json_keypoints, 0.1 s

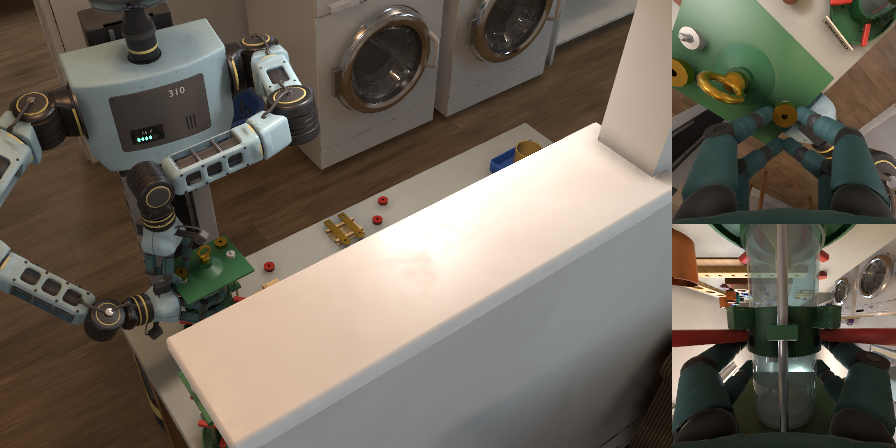R 414 -31 155, -17 95 -27, -99 -17 0, 70, tips 19 -42 131, 19 44 131, -19 40 131, -19 -39 131. L 410 -92 241, 0 0 -100, 76 -65 0, 19, tips 19 18 131, 19 -17 131, -19 -6 127, -19 6 127. Base. Camera 1428 -198 1343, -64 29 -71, 42 91 -2
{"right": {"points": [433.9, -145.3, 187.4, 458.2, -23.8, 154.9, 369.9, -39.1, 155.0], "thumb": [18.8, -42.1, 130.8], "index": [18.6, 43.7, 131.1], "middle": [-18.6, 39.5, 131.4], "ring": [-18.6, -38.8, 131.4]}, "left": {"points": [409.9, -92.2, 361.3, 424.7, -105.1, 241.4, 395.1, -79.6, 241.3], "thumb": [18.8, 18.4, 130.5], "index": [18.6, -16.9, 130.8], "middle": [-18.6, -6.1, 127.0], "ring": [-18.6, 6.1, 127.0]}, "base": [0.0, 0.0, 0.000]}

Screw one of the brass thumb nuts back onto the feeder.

{"right": {"points": [433.8, -145.4, 187.2, 450.8, -25.2, 154.6, 377.2, -38.0, 154.6], "thumb": [18.8, -31.3, 130.6], "index": [21.6, 26.6, 130.1], "middle": [-15.6, 24.5, 129.4], "ring": [-15.6, -24.8, 129.4]}, "left": {"points": [408.0, -92.2, 361.4, 421.7, -106.9, 241.4, 394.2, -77.7, 241.4], "thumb": [18.8, 19.9, 130.6], "index": [18.6, -18.4, 130.9], "middle": [-18.6, -7.6, 127.0], "ring": [-18.6, 7.6, 127.0]}, "base": [0.0, 0.1, 0.000]}
